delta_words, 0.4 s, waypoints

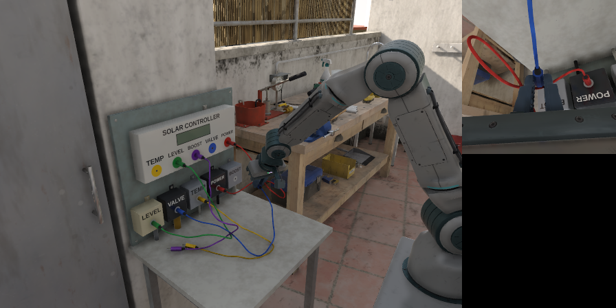R 78 503 958, -20 82 53, -92 1 -38, 12. Base. Camera 637, -1 38 92, 100 3 0

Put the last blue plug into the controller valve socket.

R left 42 up 57 near 23 ccw 18 close 12 B500500500
